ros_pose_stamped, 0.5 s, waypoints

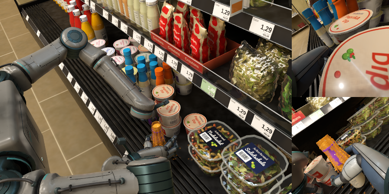R 505 34 370, 63 73 -26, 76 -65 0, 71, tips 15 4 122, 21 90 123, 4 91 123, -13 91 119, -28 91 103. L 533 212 295, 22 -1 -97, -4 -100 0, 49, tips 15 -16 122, 24 -80 123, 7 -78 123, -8 -31 78, -18 -32 71. Camera 270 -617 1151, 22 74 -64, 91 -40 -14
right_pose: {position: {x: 0.5046, y: 0.0336, z: 0.3695}, orientation: {x: -0.721, y: -0.333, z: -0.552, w: 0.253}}
right_gripper: {position: 0.0713}
right_thumb: {thumb_x: 0.0152, thumb_y: 0.0042, thumb_z: 0.1223}
right_index: {index_x: 0.0209, index_y: 0.0903, index_z: 0.1226}
right_middle: {middle_x: 0.0040, middle_y: 0.0906, middle_z: 0.1227}
right_ring: {ring_x: -0.0125, ring_y: 0.0906, ring_z: 0.1193}
right_little: {little_x: -0.0283, little_y: 0.0911, little_z: 0.1035}
left_pose: {position: {x: 0.5332, y: 0.2124, z: 0.2946}, orientation: {x: 0.994, y: -0.018, z: 0.112, w: 0.002}}
left_gripper: {position: 0.0487}
left_thumb: {thumb_x: 0.0153, thumb_y: -0.0156, thumb_z: 0.1218}
left_index: {index_x: 0.0235, index_y: -0.0802, index_z: 0.1232}
left_middle: {middle_x: 0.0067, middle_y: -0.0784, middle_z: 0.1232}
left_ring: {ring_x: -0.0084, ring_y: -0.0310, ring_z: 0.0785}
left_little: {little_x: -0.0184, little_y: -0.0319, little_z: 0.0706}

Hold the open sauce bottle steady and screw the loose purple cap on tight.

right_pose: {position: {x: 0.5046, y: 0.0334, z: 0.3696}, orientation: {x: -0.722, y: -0.333, z: -0.552, w: 0.253}}
right_gripper: {position: 0.0574}
right_thumb: {thumb_x: 0.0153, thumb_y: 0.0101, thumb_z: 0.1223}
right_index: {index_x: 0.0209, index_y: 0.0804, index_z: 0.1229}
right_middle: {middle_x: 0.0040, middle_y: 0.0813, middle_z: 0.1227}
right_ring: {ring_x: -0.0125, ring_y: 0.0810, ring_z: 0.1193}
right_little: {little_x: -0.0273, little_y: 0.0856, little_z: 0.1051}
left_pose: {position: {x: 0.5331, y: 0.2124, z: 0.2947}, orientation: {x: 0.994, y: -0.018, z: 0.112, w: 0.002}}
left_gripper: {position: 0.0284}
left_thumb: {thumb_x: 0.0155, thumb_y: -0.0247, thumb_z: 0.1211}
left_index: {index_x: 0.0235, index_y: -0.0657, index_z: 0.1222}
left_middle: {middle_x: 0.0057, middle_y: -0.0648, middle_z: 0.1215}
left_ring: {ring_x: -0.0084, ring_y: -0.0310, ring_z: 0.0765}
left_little: {little_x: -0.0174, little_y: -0.0319, little_z: 0.0696}
